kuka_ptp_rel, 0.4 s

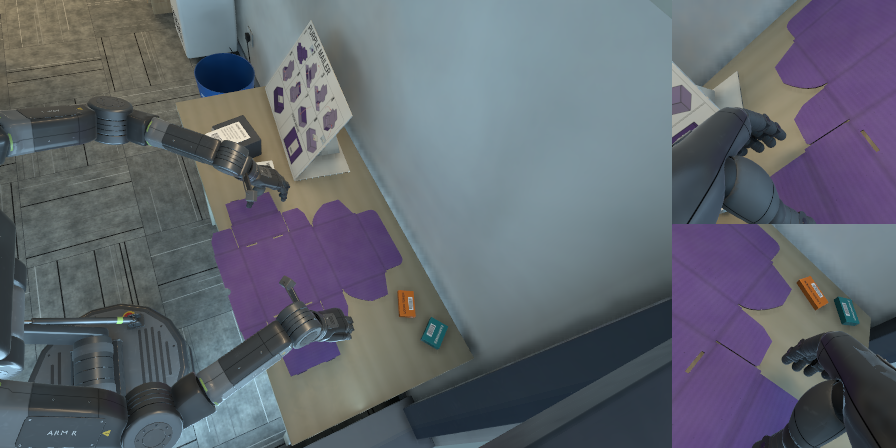R joints 55 17 -38 56 33 -67 14, 654 -195 846, -10 -1 -99, 99 12 -10, 86, tips 15 -4 125, 21 97 126, 4 97 125, -12 98 122, -28 98 106. L joints 59 31 -63 74 39 -68 47, 607 208 847, -10 -2 -99, -99 -12 10, 86, tips 15 4 125, 21 -97 126, 4 -97 125, -12 -98 122, -28 -97 106. Torso joints 324. Base. Camera 460 -434 1862, 27 44 -86, 94 -30 14

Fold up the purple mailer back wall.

R: PTP_REL {A1 -0.26, A2 -2.43, A3 -0.20, A4 -7.52, A5 -0.39, A6 6.09, A7 -2.30}
R: GRIP(86.4)
L: PTP_REL {A1 -2.04, A2 -2.27, A3 -0.34, A4 -5.89, A5 -1.47, A6 5.02, A7 -1.33}
L: GRIP(86.2)
